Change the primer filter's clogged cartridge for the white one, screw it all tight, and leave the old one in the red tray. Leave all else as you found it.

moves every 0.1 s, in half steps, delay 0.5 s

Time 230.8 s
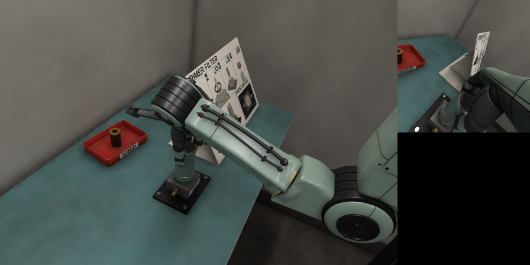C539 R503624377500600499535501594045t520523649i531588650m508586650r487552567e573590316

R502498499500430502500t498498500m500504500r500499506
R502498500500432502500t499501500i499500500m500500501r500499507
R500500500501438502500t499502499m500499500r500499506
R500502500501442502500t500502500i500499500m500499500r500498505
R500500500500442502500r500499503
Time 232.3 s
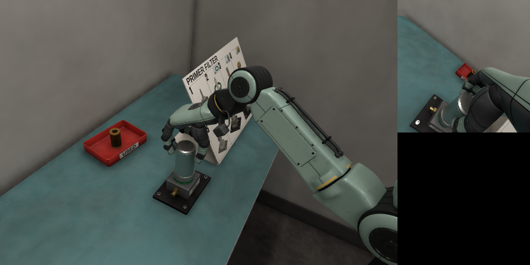C539 R503624377500600500409500542054t520519649i531593650m508593650r487548580e586590306

R501500502499424498500
R500500502498458500500
hold
hold
hold
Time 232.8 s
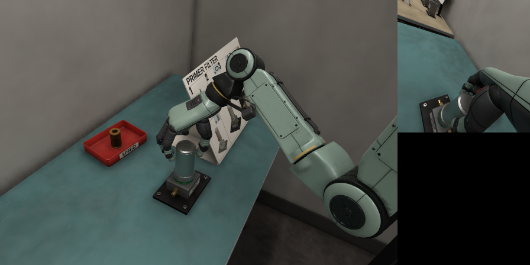C539 R502624377499600501403500475054t520519649i531593650m508593650r487548580e576590320

hold
Rt499501500m500499500
R500500500500502498500t499505500i500496500m500495500
R500500500500504498500
R500500498500504500500t500505500i500495500m500495500
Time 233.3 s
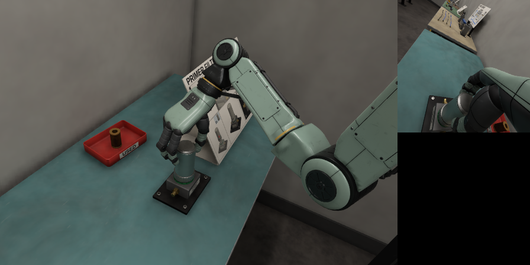C539 R503624378499600500418499443054t520519649i531593650m508593650r487548580e570588329

R500500498500504500500t500499500i500496500m500495500
R500500500500510500500t501507499i499497500m500497499
R500500500500542500500t503525494i499490498m500490496r500500497
R502500500500576500500t505540488i498483496m499483494r500500496
R502500499500584500500t505544485i498480495m499481493
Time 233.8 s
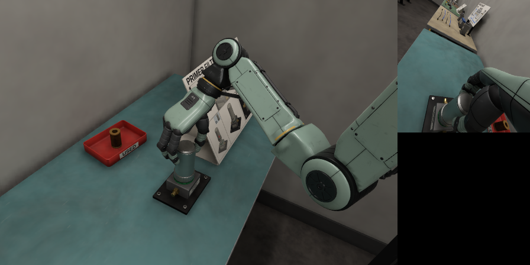C539 R502624378500600500417500445048t519522649i531590650m508589650r487548580e570588329

R501498496502580500500t505544485i497478495m499479493r500500497
R499498498502574500500i497478494r500500497
R499498498502568500500r500500497
R499500498502564500500r500501497
R499500498502560500500r500501497
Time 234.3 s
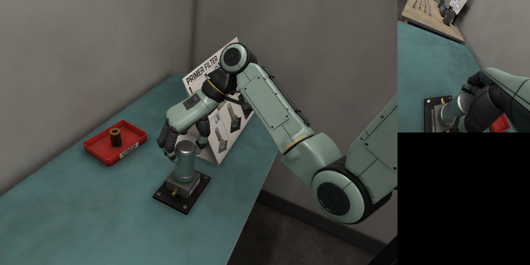C539 R503624378501600499404501474043t519524648i531588650m508586649r487549577e575590321

R499498498502558500500
R498498500502556500500r500501497
R498500500502556500500
R498498500500556500500
R498498500500556500500t507544484r500502499
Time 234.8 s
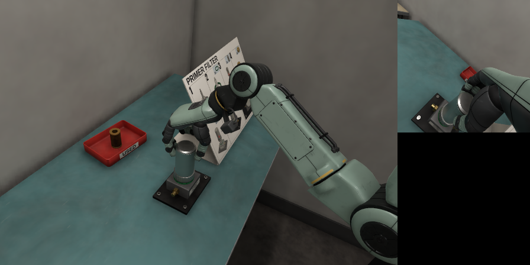C539 R503624378501600499409501541043t518525649i530587650m507586649r487549572e586590307

R498500500500558500500
R496500499500562498500
R496498499500566498500
R496500501500570500500
R496500501500578500500
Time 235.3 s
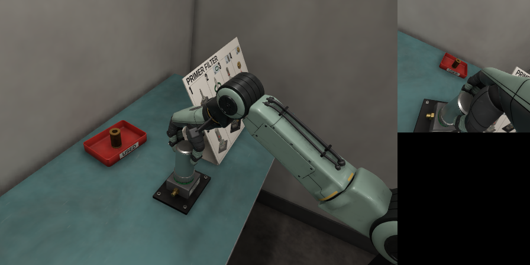C539 R503624378500600500444501583043t518525648i530587650m507586650r487550568e590590305

R496498501500574498500
R496498501500544498500
hold
R498498501498502500500
hold
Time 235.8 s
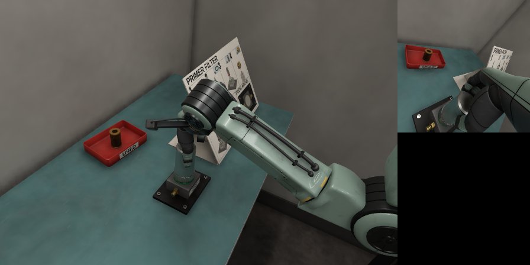C539 R503625377500600500502500600042t518525648i530587650m507586650r487552568e582590312

hold
Rt505532491i499484496m500485495
R498498501500498500500t501509499i500495500m500495499
Rt500499500i500501500m500501500
R498500501500496500500
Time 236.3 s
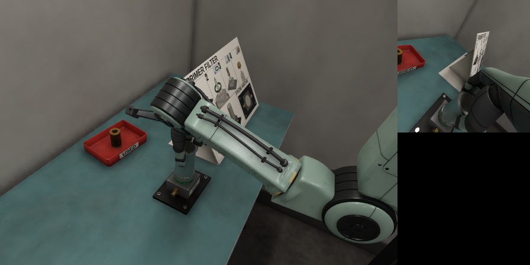C539 R503625377500600500536500593042t518525648i530587650m507586650r487552568e573590316

R498500501500494500500i499501500m500501500
R498500500500486500500t500501500i500501500
R500500500500458500500t501498500i500503500m500503500
R500500500500430500500t501494500i500506500m500506500r500498504
R502500500500426502500t502495500i500504500m501506500r500499506
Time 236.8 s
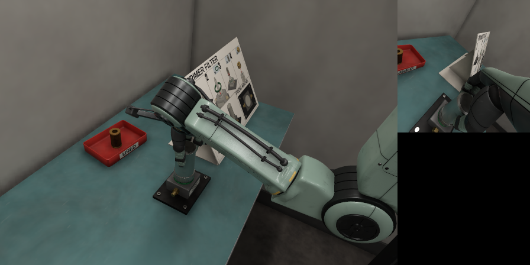C539 R503624377500600500535500594045t518523649i531588650m507587650r487552568e573590316

R502498499500430502500t501499500m501502500r500499506
R502500499501434502500t501502500i500499500m501499500r500499506
R500500500501438502500i500498500r500498505
R500500500500440502500r500498504
R500500500500442502500t500501500
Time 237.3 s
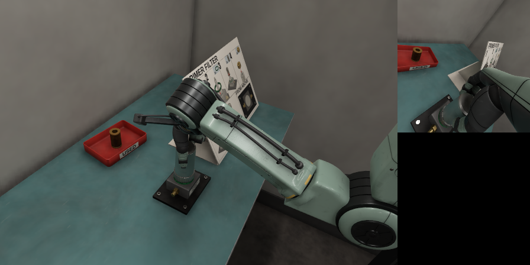C539 R502625378501600499504501600053t518519649i530592650m507591650r487552569e580590313

R502500500500444502500
R502500500500446500500r500500501
R500500500500446500500
R498500500500442502500
R500500500500440502500
